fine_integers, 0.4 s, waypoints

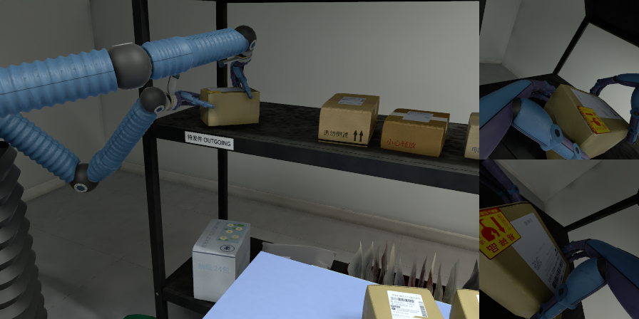R 957 223 459, 27 9 -96, -4 100 8, 116, tips 13 -30 137, 22 112 142, 5 112 142, -12 112 137. L 814 218 427, 96 4 -26, 4 -100 0, 116, tips 14 27 139, 22 -113 141, 5 -113 141, -11 -114 136. Camera 489 -1219 731, 28 90 -34, 95 -30 1
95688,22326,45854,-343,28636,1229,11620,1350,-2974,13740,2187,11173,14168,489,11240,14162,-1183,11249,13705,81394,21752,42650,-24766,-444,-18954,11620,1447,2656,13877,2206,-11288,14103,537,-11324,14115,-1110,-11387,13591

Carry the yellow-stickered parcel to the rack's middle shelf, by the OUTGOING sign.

95493,22354,44944,-384,28612,1236,11181,1662,-702,14478,2180,9280,14499,545,10355,14231,-1088,10714,13801,81471,22048,41622,-24739,-572,-18903,10960,1839,3,14602,2155,-9644,14403,589,-10322,14211,-1046,-11082,13661
